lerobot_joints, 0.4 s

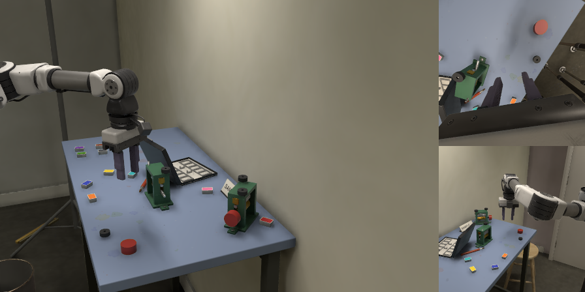R joints -59 102 81 116 75 92 4, 668 -9 147, 1 0 -100, -89 -45 -1, 41. Torso joints 605. Base. Camera 304 -1002 603, 51 79 -35, 84 -54 0
{"j1.pos": -58.6, "j2.pos": 102.4, "j3.pos": 81.2, "j4.pos": 116.3, "j5.pos": 75.4, "j6.pos": 92.1, "j7.pos": 4.4, "grip.pos": 37, "t1.pos": 604.7, "forward.pos": 0.0, "left.pos": 0.0, "turn_left.pos": 0.0}

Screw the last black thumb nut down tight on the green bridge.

{"j1.pos": -61.6, "j2.pos": 102.7, "j3.pos": 83.9, "j4.pos": 129.2, "j5.pos": 76.2, "j6.pos": 86.4, "j7.pos": -21.9, "grip.pos": 37, "t1.pos": 604.6, "forward.pos": 0.0, "left.pos": 0.0, "turn_left.pos": 0.0}
